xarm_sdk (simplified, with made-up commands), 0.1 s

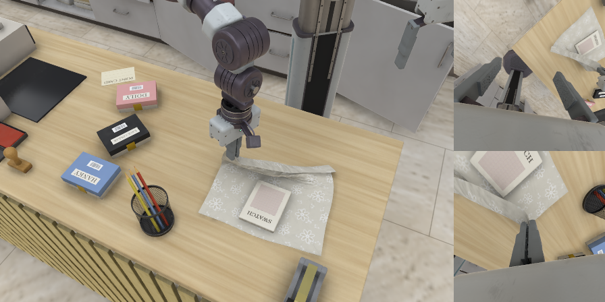R 494 -439 99, 7 -9 -99, 52 -85 12, 2. L 512 -55 342, 0 0 -100, 0 -100 0, 104. Camera 1023 -510 795, -62 7 -78, 16 99 -4
right.set_servo_cartesian([493.7, -439.1, 98.6, 173.4, -0.6, 31.5])
right.set_gripper_position(13)
left.set_servo_cartesian([512.2, -55.0, 342.0, -179.9, 0.1, 0.0])
left.set_gripper_position(850)

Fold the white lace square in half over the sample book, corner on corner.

right.set_servo_cartesian([512.9, -461.1, 89.5, 172.0, -2.1, 21.5])
right.set_gripper_position(0)
left.set_servo_cartesian([512.2, -54.7, 342.0, -179.9, 0.1, 0.0])
